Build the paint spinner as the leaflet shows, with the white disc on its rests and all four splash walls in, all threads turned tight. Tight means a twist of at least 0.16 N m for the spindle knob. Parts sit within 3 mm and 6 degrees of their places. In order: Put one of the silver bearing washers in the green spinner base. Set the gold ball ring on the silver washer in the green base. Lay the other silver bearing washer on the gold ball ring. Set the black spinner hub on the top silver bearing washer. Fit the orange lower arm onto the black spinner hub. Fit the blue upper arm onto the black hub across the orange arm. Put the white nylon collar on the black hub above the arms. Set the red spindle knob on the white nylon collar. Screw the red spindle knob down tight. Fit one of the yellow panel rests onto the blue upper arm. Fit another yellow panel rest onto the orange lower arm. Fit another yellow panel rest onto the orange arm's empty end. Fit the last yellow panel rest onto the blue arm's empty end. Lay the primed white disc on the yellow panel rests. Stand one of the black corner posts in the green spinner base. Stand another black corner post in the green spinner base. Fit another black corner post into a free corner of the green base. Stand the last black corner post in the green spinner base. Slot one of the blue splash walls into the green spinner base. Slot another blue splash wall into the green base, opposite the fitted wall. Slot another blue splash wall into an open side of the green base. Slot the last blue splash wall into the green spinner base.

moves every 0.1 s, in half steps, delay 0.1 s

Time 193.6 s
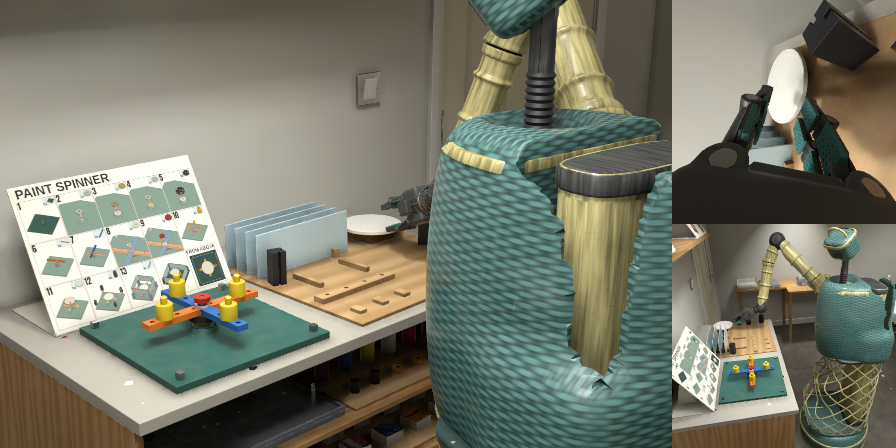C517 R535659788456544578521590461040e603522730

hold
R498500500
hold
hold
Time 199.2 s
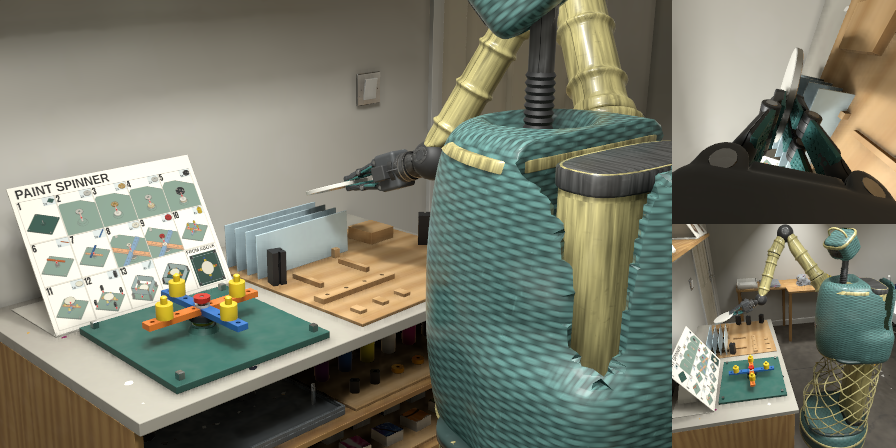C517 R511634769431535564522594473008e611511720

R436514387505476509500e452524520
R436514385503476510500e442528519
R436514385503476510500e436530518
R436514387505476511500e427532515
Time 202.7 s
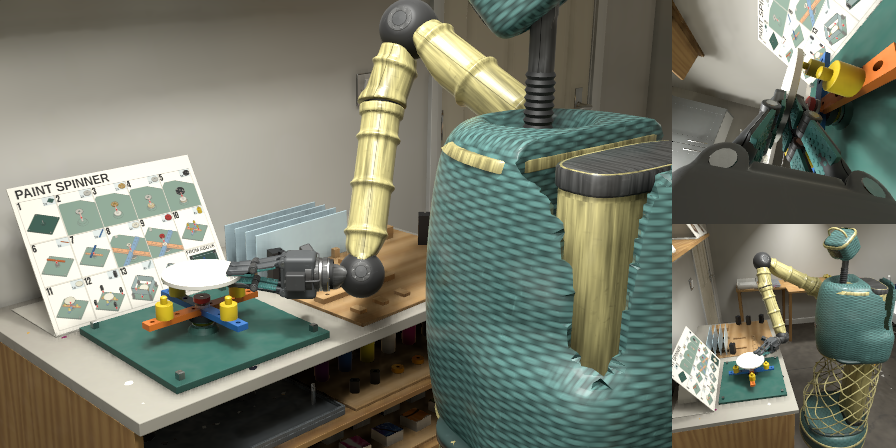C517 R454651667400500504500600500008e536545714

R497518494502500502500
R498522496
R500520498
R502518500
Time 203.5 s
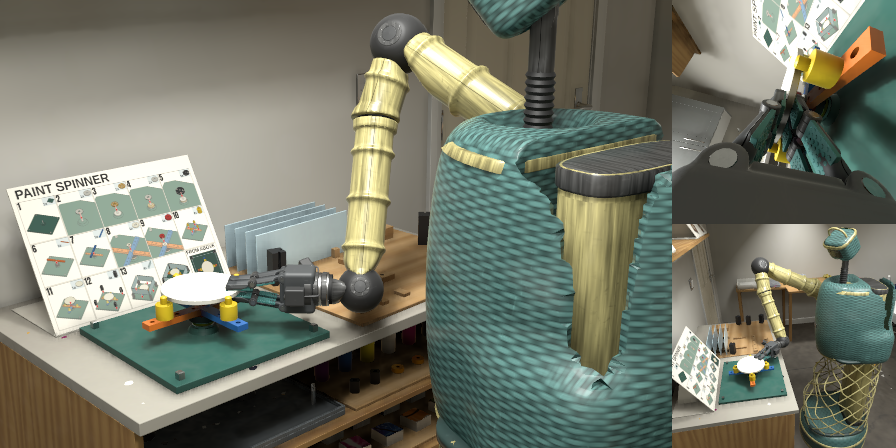C517 R453658666400500504500600501008e532552715

hold
hold
R500500500500500500515
hold
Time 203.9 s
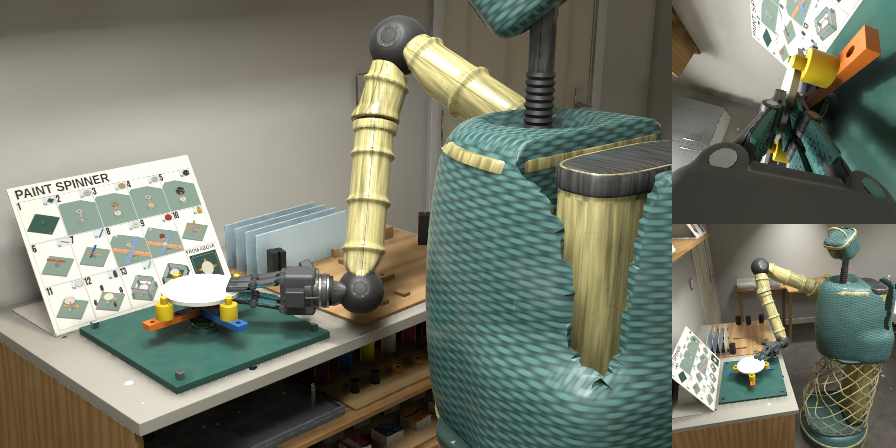C517 R453659666400500504500600501008e531552715

hold
hold
hold
hold
R518500498
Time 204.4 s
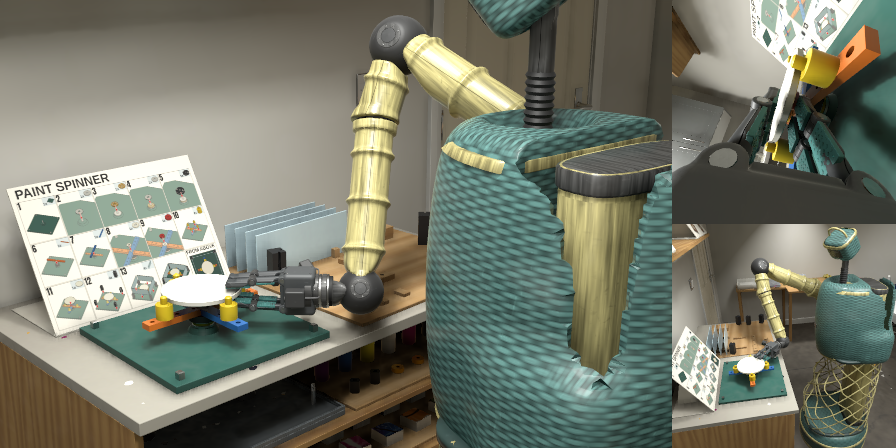C517 R453659666400500504500600501024e531552715

R536500498e502496500
R552500498
R557496501502502500524
R546484527504516500500
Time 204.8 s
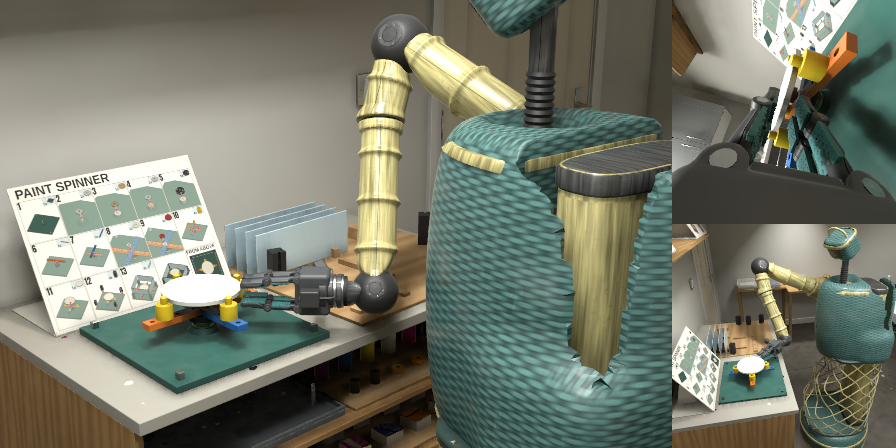C517 R462659666400500504500600501024e532552715

R531472557506530497500
R526472583509542493500
R533480605513552488500e534472512
R536488616514556484500e533472510
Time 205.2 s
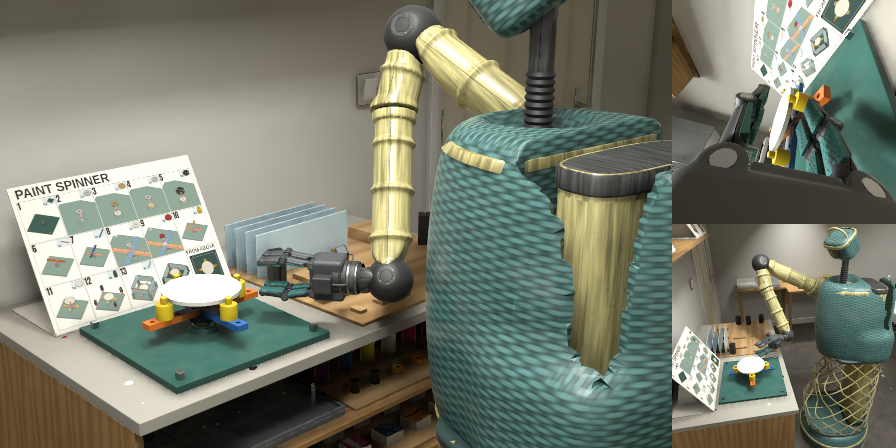C517 R469654679404503528505600506048e539548719

R539492618514556480500e535474510
R542494616511556476500e538472511
R546494615507554475500e542470511
R550494613505552471500
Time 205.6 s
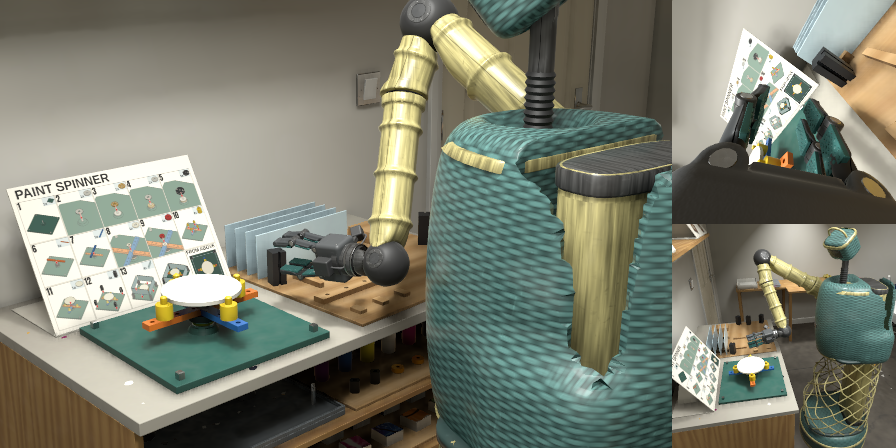C517 R478652704423512563523597510048e547542721

R556494610500552468500
R564494607496550466500
R567494605490548465500
R573494600484544466500
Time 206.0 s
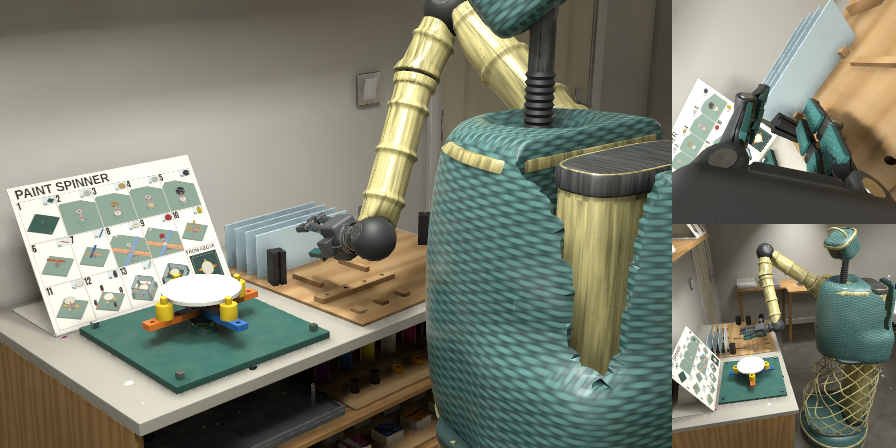C517 R491651728455526585546589497048e558535724

R578494595480542466500
R584494590474540467500
R585494584466538472500
R588494580461534477500e620482528
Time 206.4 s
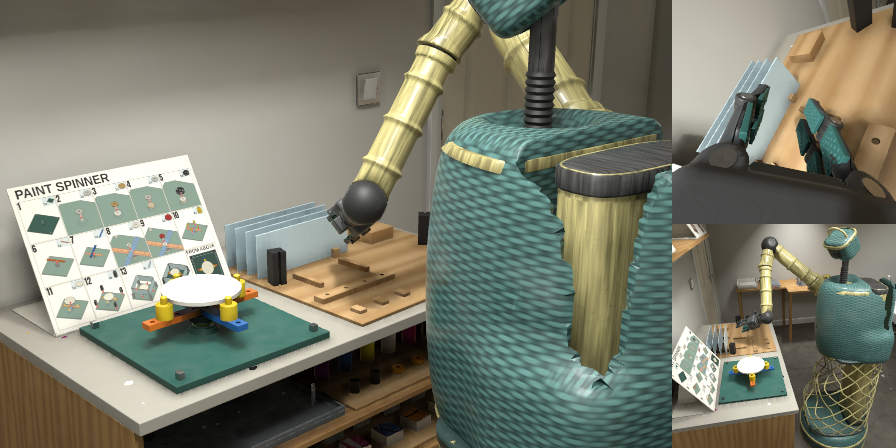C517 R508650748490547587561573468048e575527727

R594496577455532481500e633492530
R597496571450530488500e645502531
R599494564449526494500e648510526
R598494557448524502500e649514518
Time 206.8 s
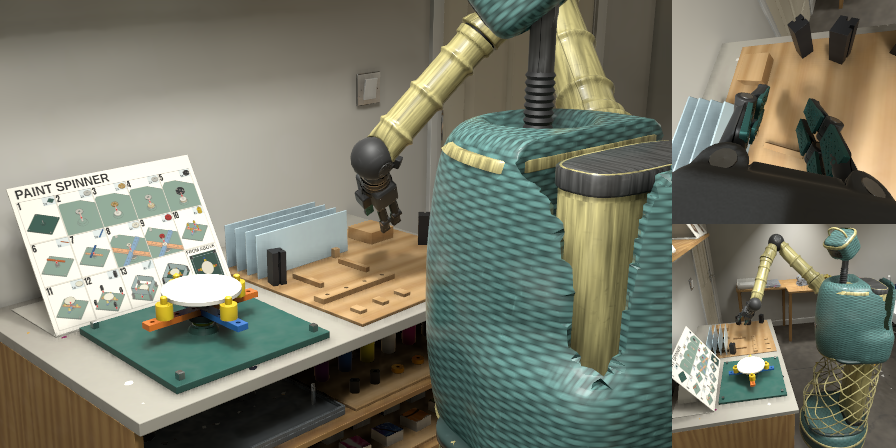C517 R528650764514574566557549434048e603525733

R595494553449522508500e651528516
R595498551447520515500e643524503
R597502551446520523500e623512485
R584504546453518526500e616526490
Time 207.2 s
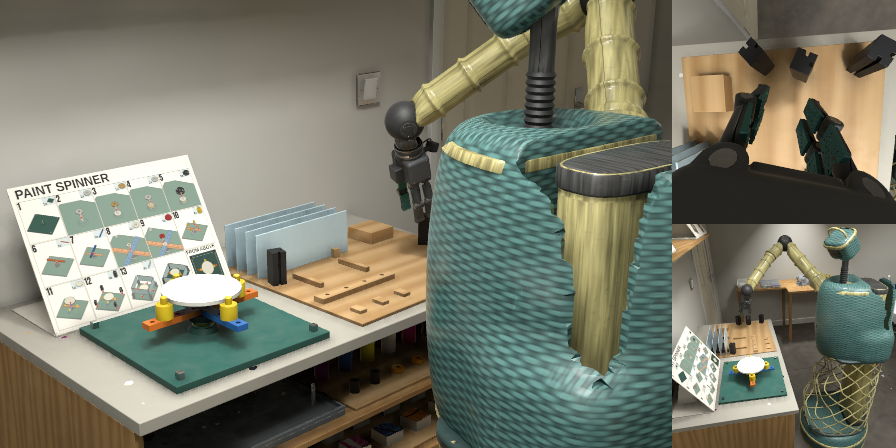C517 R550649776515594530542522412048e635529736

R569506538461516523500
R550516526470512516500e597578520
R532520516481506510500e565566518
R515514506491502505500
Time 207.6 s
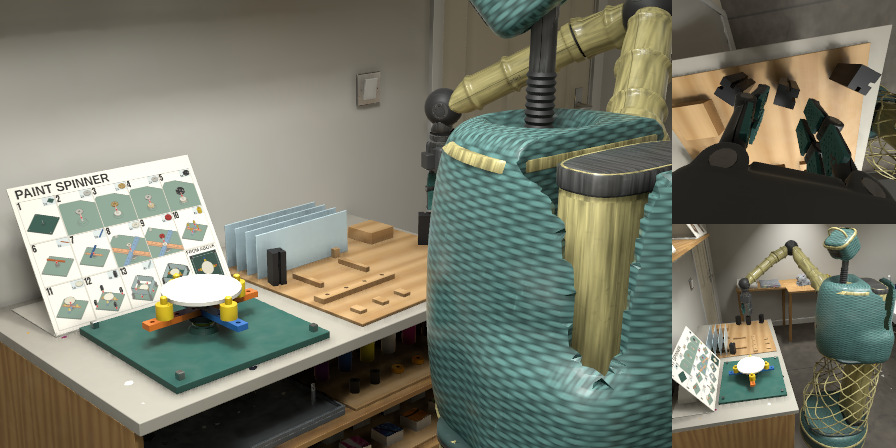C517 R563652783501600503531502405048e659540736

hold
hold
hold
R498500500
